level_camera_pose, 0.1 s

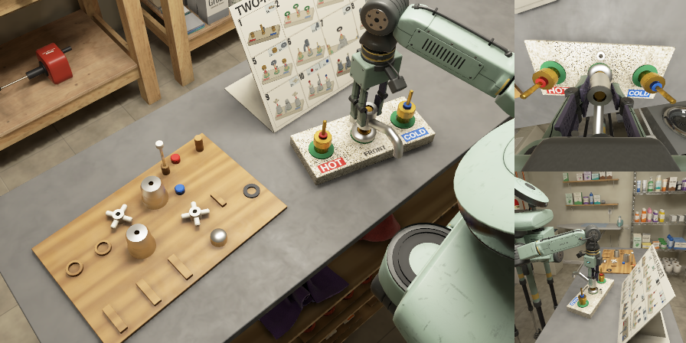R 224 835 782, 3 100 -5, 90 0 44, 36. Base. Camera 943, -1 80 60, 100 1 0
R556709445503600495590500544036 B500500500

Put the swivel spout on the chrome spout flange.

R556713445503600494590500544026
